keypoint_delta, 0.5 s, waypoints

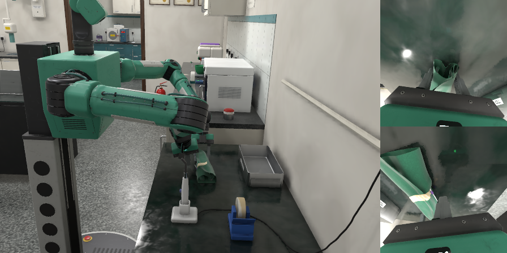R 8 615 1301, 18 90 39, -97 22 -6, 0. L 74 646 1410, 2 91 -41, 100 0 6, 49. Base. Camera 1421, 1 32 95, 100 -3 0

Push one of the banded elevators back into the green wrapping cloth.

R510516543500496507500496507 L500501501490500499510500500 B500500500
